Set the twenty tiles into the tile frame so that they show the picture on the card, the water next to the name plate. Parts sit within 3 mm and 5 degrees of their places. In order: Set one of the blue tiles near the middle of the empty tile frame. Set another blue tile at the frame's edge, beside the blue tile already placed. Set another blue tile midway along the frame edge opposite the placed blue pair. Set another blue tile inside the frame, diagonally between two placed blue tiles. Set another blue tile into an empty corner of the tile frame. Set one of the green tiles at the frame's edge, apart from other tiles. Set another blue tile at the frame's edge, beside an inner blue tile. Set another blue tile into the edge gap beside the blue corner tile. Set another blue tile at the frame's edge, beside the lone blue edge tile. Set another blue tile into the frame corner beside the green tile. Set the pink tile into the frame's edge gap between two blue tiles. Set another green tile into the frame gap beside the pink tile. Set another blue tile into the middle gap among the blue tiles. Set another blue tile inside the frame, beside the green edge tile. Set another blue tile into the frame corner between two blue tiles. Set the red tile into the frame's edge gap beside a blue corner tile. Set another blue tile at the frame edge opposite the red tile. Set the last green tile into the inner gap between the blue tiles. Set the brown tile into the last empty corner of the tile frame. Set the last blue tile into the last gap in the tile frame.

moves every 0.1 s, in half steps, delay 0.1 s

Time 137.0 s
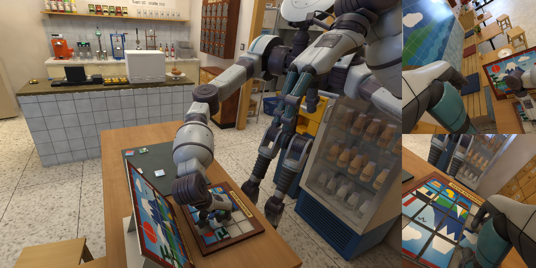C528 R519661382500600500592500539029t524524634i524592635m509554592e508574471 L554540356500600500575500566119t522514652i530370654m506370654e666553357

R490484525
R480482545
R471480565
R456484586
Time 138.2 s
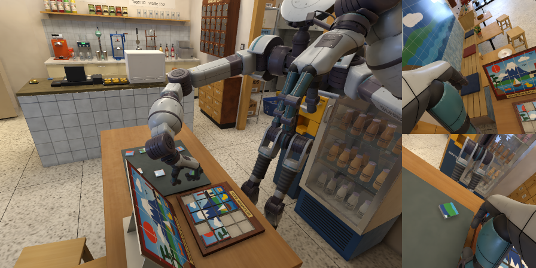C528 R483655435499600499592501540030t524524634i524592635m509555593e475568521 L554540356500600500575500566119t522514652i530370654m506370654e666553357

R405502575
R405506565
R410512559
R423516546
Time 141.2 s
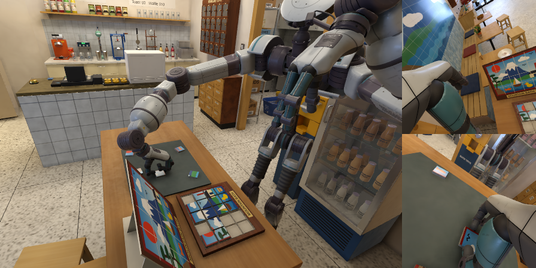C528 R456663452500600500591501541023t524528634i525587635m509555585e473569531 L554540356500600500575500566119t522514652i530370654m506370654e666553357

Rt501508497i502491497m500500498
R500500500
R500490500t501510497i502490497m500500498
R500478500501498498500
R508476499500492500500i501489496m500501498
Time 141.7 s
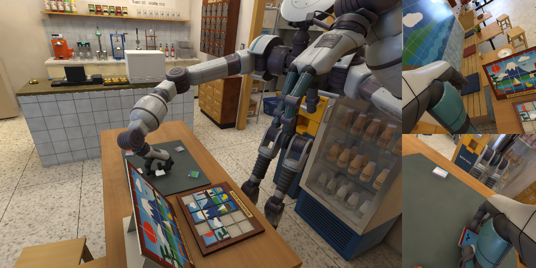C528 R456661452500600500591500541022t525528634i526587636m509555582e472568531 L554540356500600500575500566119t522514652i530370654m506370654e666553357

R521484495500486500500t501511497i501488496
R538484488500474500500
R551480480500462500500t501513496i502487495m500500499
R562482471500448500500
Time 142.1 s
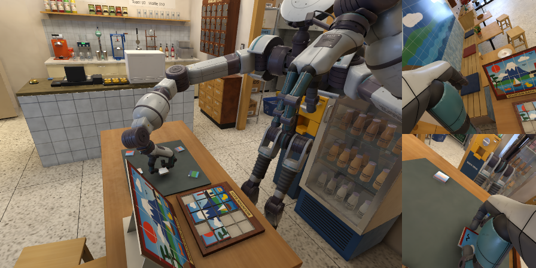C528 R465657449500600499579501561023t525528634i525586636m509555581e472565529 L554540356500600499575500566119t522514652i530370654m506370654e666553357

R571488465503440500500e510482444
R571492455503436500500m500500498
R566494449501436498500
R558498446501436498500e524476421
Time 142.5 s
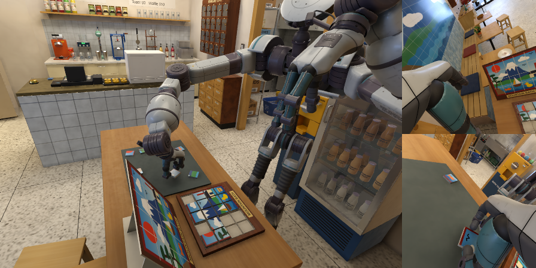C528 R480656439501600500542500591023t525528634i526586636m509555579e475563516 L555540356500600500575500566119t522514652i530370654m506370654e666553357

R552498441500436500500e527462414
R543498432499436502500e532466413
R540504430502438501500e538468412
R534508428502440501500e542466412
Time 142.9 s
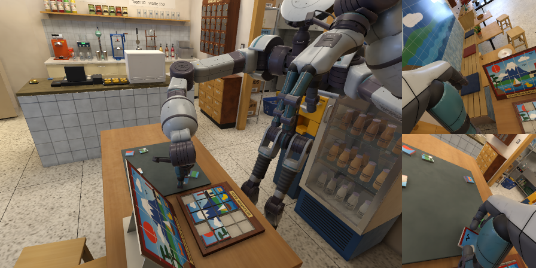C528 R488656427501600500501500600023t525528634i526586636m509555579e482556498 L554540356500600500575500566119t522514652i530370654m506370654e666553357

R525508427500444500500e543474422
R518510437499452502500
R513514450499464502500
R506510467497476500500
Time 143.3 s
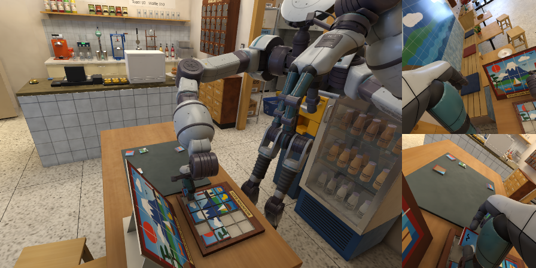C528 R493658413500600501466499594023t525528634i526586636m509555579e490552484 L555540356500600500575500566119t522514652i530370654m506370654e665553357

R501506481497488500500
hold
R500502500500498500500
hold
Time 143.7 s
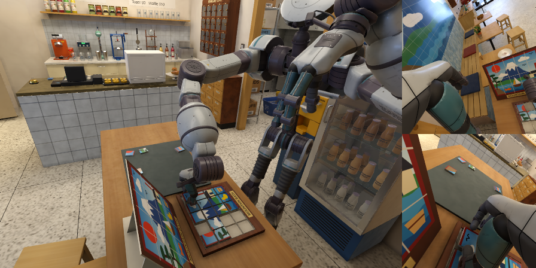C528 R493659411500600500460500592023t525528634i526586636m509555579e491553482 L554540356500600499575500566119t522514652i530370654m506370654e666553357

hold
R501506498499502502500
R501512498
R500514500
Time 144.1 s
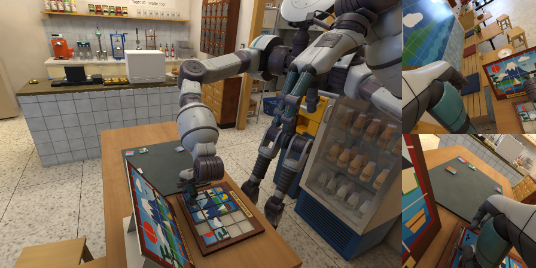C528 R493660411500600500461500592023t525528634i526586636m509555579e492553482 L554540356500600499575500566119t522514652i530370654m506370654e666553357

R500510500
hold
R500502500t500510496i501490496
R500502500t500503499i500497499
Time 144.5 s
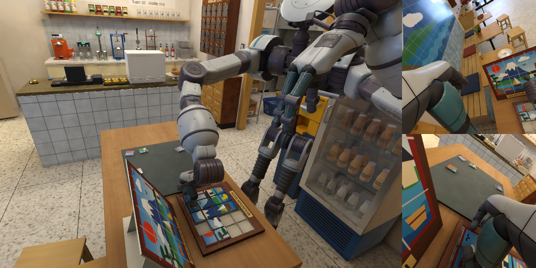C528 R493662411500600500461500592023t525528634i525586636m509555579e492554482 L554540356500600499575500566119t522514652i530370654m506370654e666553357

Rt500499500i500501500
R500502500
Rt500498500i500501500
Rt500498500i500503500m500500501
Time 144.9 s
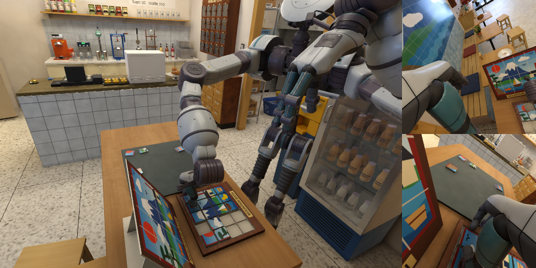C528 R493662411500600500461500592024t525527634i525587636m509555579e492555482 L554540356500600499575500566119t522514652i530370654m506370654e666553357

Rt500496500i499505500m500499507
Rt500498499m500498509
Rm500498509
R500498500i500501499m500500507
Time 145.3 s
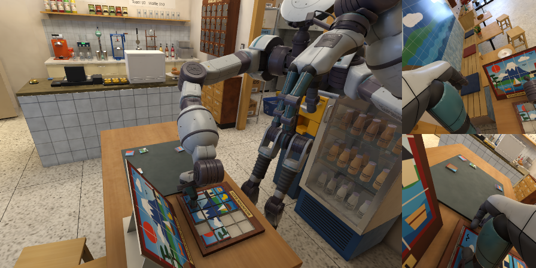C528 R493662411500600500461500592028t525524633i524592636m509553587e492555482 L554540356500600500575500566119t522514652i530370654m506370654e666553357

R500494500
R499488502m499501503
R493484510
R485484524501502498500
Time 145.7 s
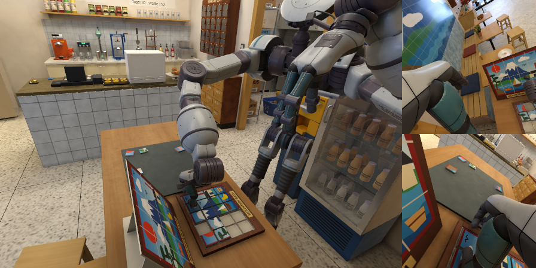C528 R492659412500600500461500592029t525524633i525592635m508554592e491553483 L555540356500600500575500566119t522514652i530370654m506370654e666553357

R474482548501504498500m500500501
R460480567500506500500
R442484589500506500500
R429492604501508498500
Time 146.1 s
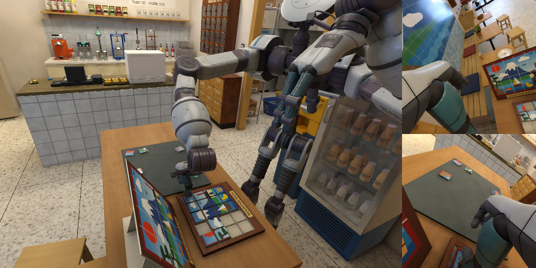C528 R484656425499600500464500593029t525524633i525592635m508554593e482548495 L555540356500600500575500566119t522514652i530370654m506370654e666553357

R423498609501508498500
R419496604500508500500
R417496600500508500500e464480592
R414500598501510498500e472482588
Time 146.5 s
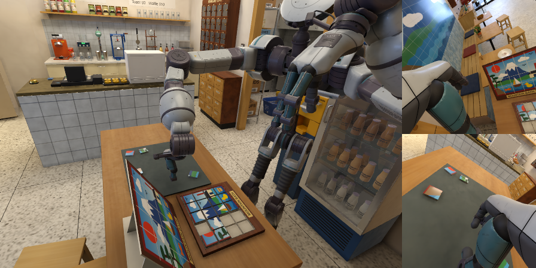C528 R467655448500600499469501595029t525524633i525592635m508554593e472545517 L554540356500600500575500566119t522514652i530370654m506370654e666553357

R409500595501510498500e476486583
R404498591500508500500
R400498589502508501500
R397496584502508501500
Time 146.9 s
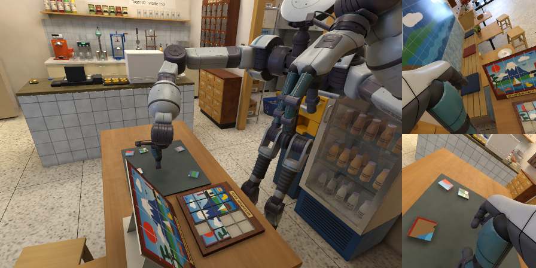C528 R443655470500600500477500597029t525524633i525592635m508554593e468542535 L554540356500600499575500566119t522514652i530370654m506370654e666554357

R395500580500508500500
R395504575500508500500
R395506568500508503500e498502528
R400510559500508503500
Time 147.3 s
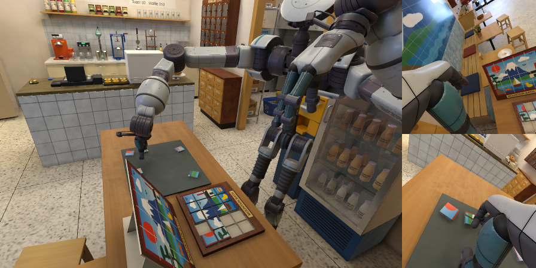C528 R424656484501600500482500598029t525524633i525592635m508554593e466543545 L554540356500600499575500566119t522514652i530370654m506370654e666553357

R416514546500506503500
R436518535502504501500
R459512520
R477508508499502502500
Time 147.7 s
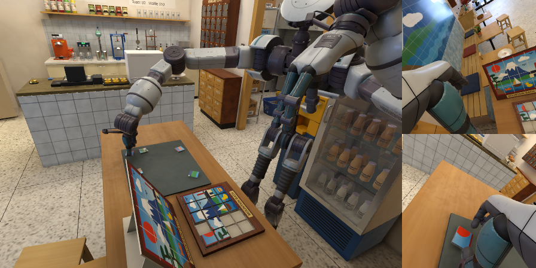C528 R409658493501600500485500599029t525524633i525592635m508554593e467546545 L554540356500600499575500566119t522514652i530370654m506370654e666553357

hold
hold
hold
R500500500
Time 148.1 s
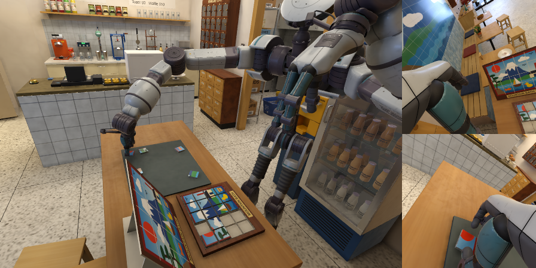C528 R408659493500600500486500599029t525524633i525592635m508554593e467547545 L555540356500600499575500566119t522514652i530370654m506370654e666553357

R500502500
R500508500
R500516500
R500518500
R500514500t500501500i500498500
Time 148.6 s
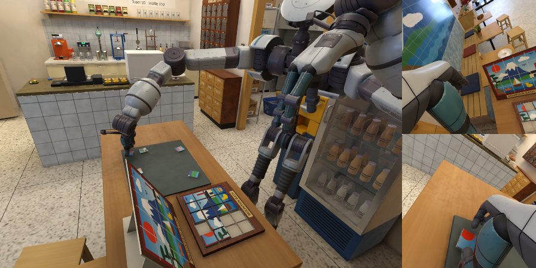C528 R408662493501600500486500599029t525524633i525592635m508554593e467548544 L554540356500600500575500566119t522514652i530370654m506370654e666553357

R501510498t499505500i500495500
R501508498
Rt500505500i501495500
R500502500t500501500i500495500
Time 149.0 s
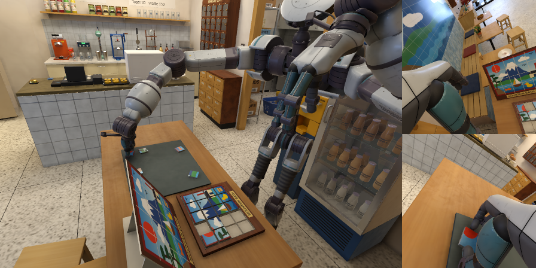C528 R408663493500600500486500599023t524528633i525588635m508554593e467549544 L554540356500600499575500566119t522514652i530370654m506370654e666553357

Ri500498500
Rt501505498i501494498m500500497
Rt501510497i502490496m500499496
Rt501512496i502489495
R500500500t501513496i502487495m500500496
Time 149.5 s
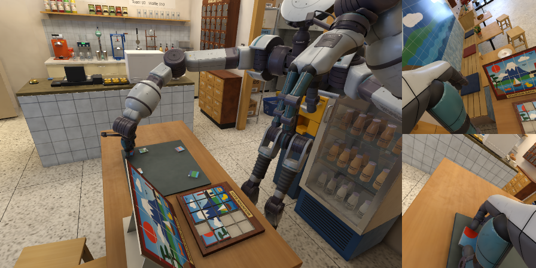C528 R408663493500600500486500599022t524528633i525587635m508554590e467549544 L554540356500600500575500566119t522514652i530370654m506370654e666553357

R500490500m501500496
R501478498m501500496
R507476490500506500500m500500496
R518482481500514500500
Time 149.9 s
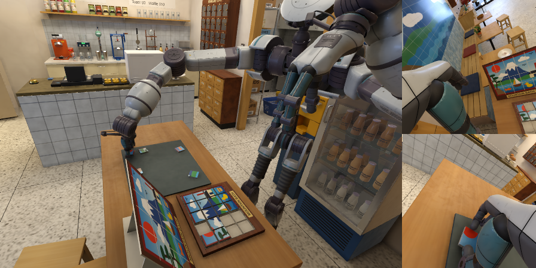C528 R409660492500600500487500599022t524528634i525587635m509554585e467547545 L554540356500600499575500566119t522514652i530370654m506370654e666553357

R535482464502528501500m500500496
R551478445502540501500
R569484426500552500500m500501497
R583492417501562498500e513518436
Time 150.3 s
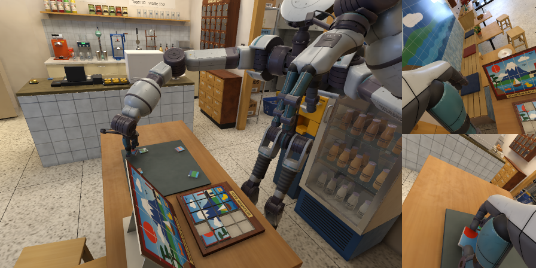C528 R419656481499600499515501599022t524528634i525587635m509554581e468549537 L554540356500600499575500566119t522514652i530370654m506370654e666553357

R593496414501568498500e514522439
R596496413501568498500m500501499e515522452
R598500417500568497500e511524464
R599500418500568497500
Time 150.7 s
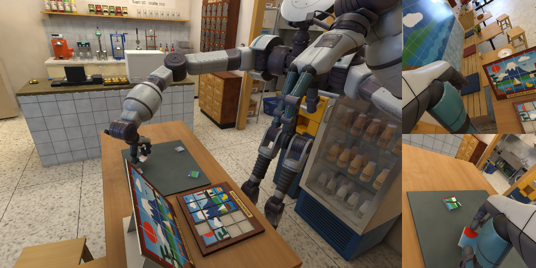C528 R437655465499600500556500583023t524528634i525587635m509555579e470553526 L554540356500600499575500566119t522514652i530370654m506370654e666553357

R597498419498568499500
R598498417498568499500
R598498417497570498500
R596498416497570498500
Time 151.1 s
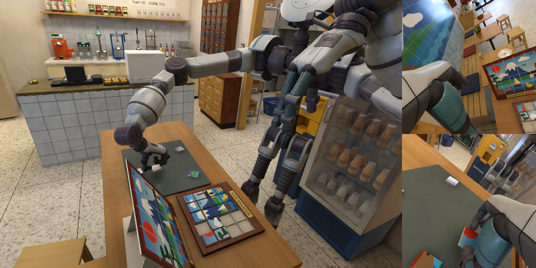C528 R457655447498600501589501546023t524528634i525587635m509555579e472557524 L554540356500600499575500566119t522514652i530370654m506370654e666553357

R592498415497568498500e500508503
R591500413497568498500e502504501
R589498409497570498500
R587498408497570498500
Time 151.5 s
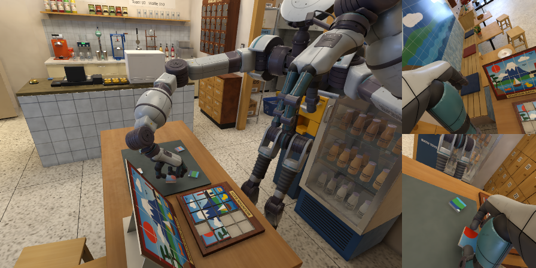C528 R477655429499600501600501497023t524528634i525587635m509555579e472558523 L554540356500600499575500566119t522514652i530370654m506370654e666553357

R583498404496568499500
R576498399496568499500
R571498393496568499500
R566500390497568500500
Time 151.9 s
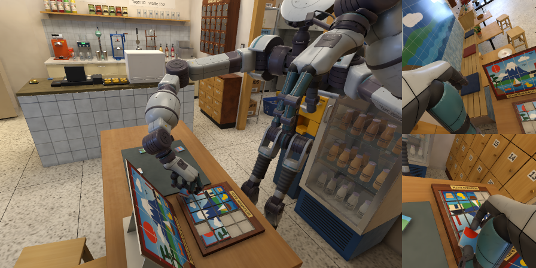C528 R495655405500600502582501443023t524528634i525587635m509555579e474557517 L554540356500600499575500566119t522514652i530370654m506370654e666553357

R559506390497566500500e519464435
R548510394494562501500
R536514411494550501500
R524516431496538502500
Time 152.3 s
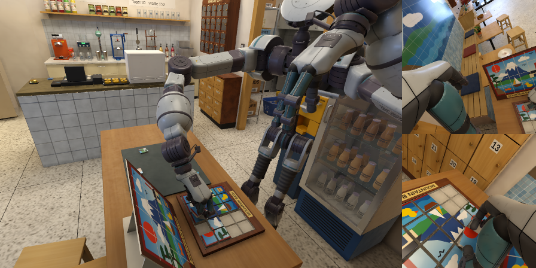C528 R506657383501600502551501414023t524528634i525587635m509555579e479549501 L555540356500600499575500566119t522514652i530370654m506370654e666553357

R512512455496524502500
R505506476496512502500
R500504490497506500500
hold
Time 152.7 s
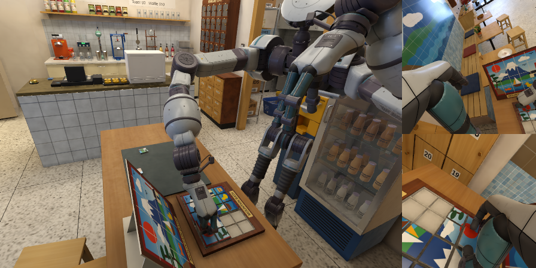C528 R508658376500600501540501408023t524528634i525587635m509555579e483546494 L554540356500600500575500566119t522514652i530370654m506370654e666553357

R500500500499500502500
hold
hold
hold
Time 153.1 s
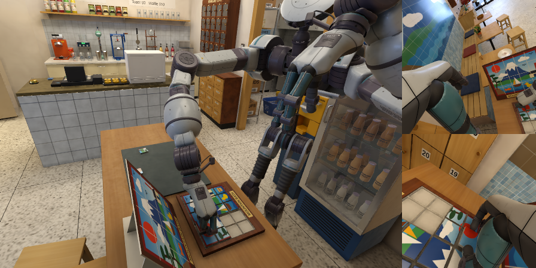C528 R508658376500600500540500408023t524528634i525587635m509555579e483546494 L554540356500600499575500566119t522514652i530370654m506370654e666553357

hold
R500506500
R502512501
R502514501
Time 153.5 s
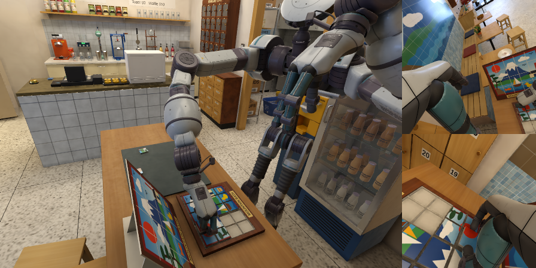C528 R508659376500600500540500408023t524528634i525587635m509555579e483547494 L554540356500600499575500566119t522514652i530370654m506370654e666553357

R500508500
R500504500
R500502500t500510497i501490497
R500502500t500503499i500497499
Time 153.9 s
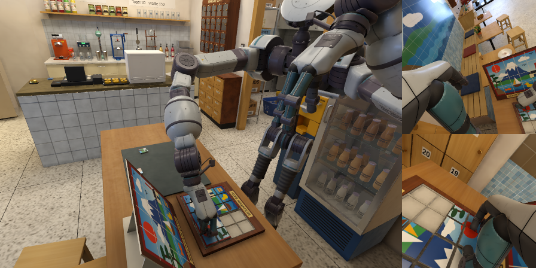C528 R508661376500600500540500408023t524528634i525587635m509555579e483548494 L554540356500600499575500566119t522514652i530370654m506370654e666553357

R500502500t500499500i500501500
hold
Rt500498500i500501500
Rt500498500i500502500
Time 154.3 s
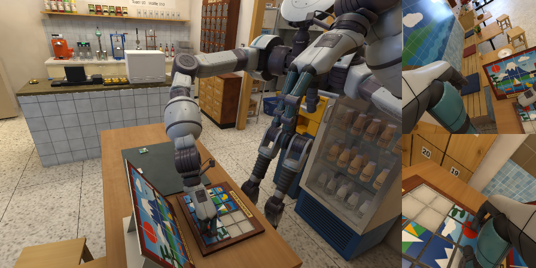C528 R508661376500600500540500408024t524527634i525587635m509555579e483548494 L554540356500600500575500566119t522514652i530370654m506370654e666553357

Rt500497500i499504500
Rt500497500
Ri499504500
hold
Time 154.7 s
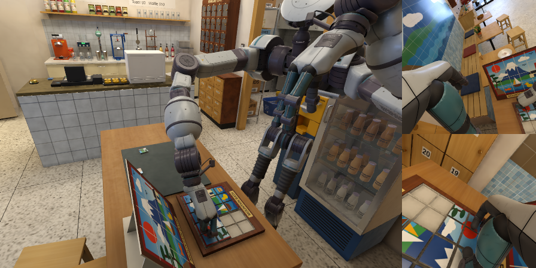C528 R508661376500600500540500408029t524524634i525591635m509555579e483548494 L554540356500600499575500566119t522514652i530370654m506370654e666553357

R500496500i500502500
R499488502500498500500
R497484510500494500500m500499503
R495484524500490500500t500501500i500499500m500500507
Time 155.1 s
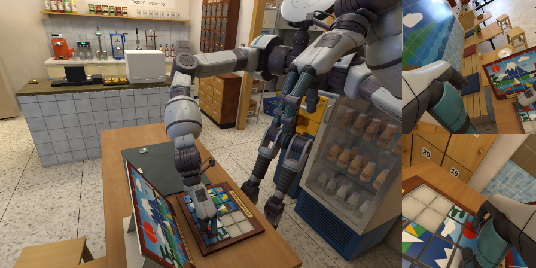C528 R508660377500600500541500409031t524523634i524593635m509555579e482547495 L554540356500600500575500566119t522514652i530370654m506370654e666553357

R489482546500482500500m500500507
R480480569501474498500m500500508
R476484593500464497500m500500507
R471492610500458497500m500499505
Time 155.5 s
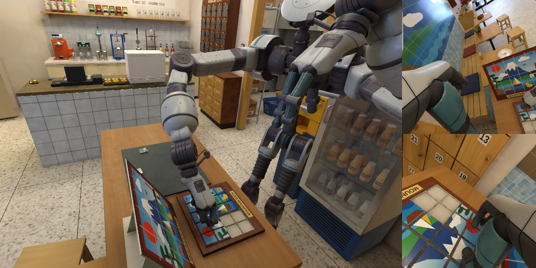C528 R505656388499600500555500416029t524524634i524592635m509555588e476549509 L555540356500600500575500566119t522514652i530370654m506370654e666553357

R470496618501454498500m500500503
R469498620501452498500
R470500618502452497500
R470500618504454498500
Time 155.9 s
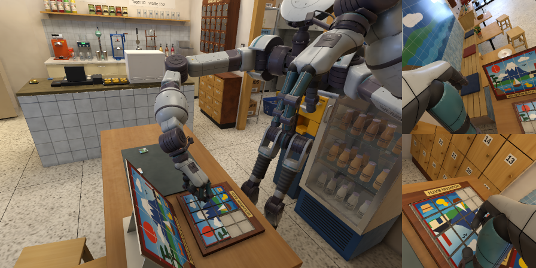C528 R498655416499600498582500443029t524524634i524592635m509555593e470555530 L554540356500600500575500566119t522514652i530370654m506370654e666553357

R470500618504454498500
R470500618504454498500
R471502621504454498500
R472500620504452498500
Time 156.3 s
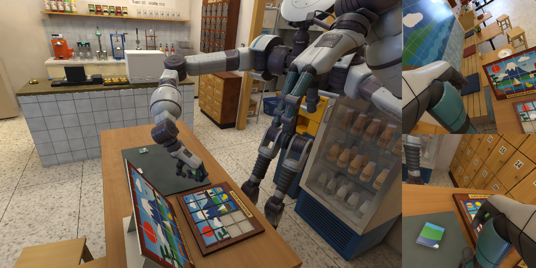C528 R493655439499600499595500469029t524524634i524592635m509555593e468555546 L554540356500600500575500566119t522514652i530370654m506370654e666553357

R470500618503452500500
R470500618503454500500e497484557
R469502620504454498500e498482555
R469500620504454498500
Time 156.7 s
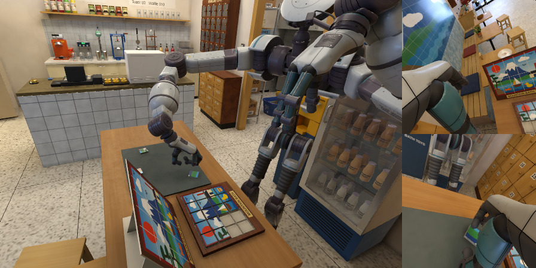C528 R486655467500600498600500508029t524524634i524592635m509555593e467552560 L554540356500600500575500566119t522514652i530370654m506370654e666553357

R469502620504452501500
R470504618504454501500
R472508612503456500500
R474512606503458500500e507488552
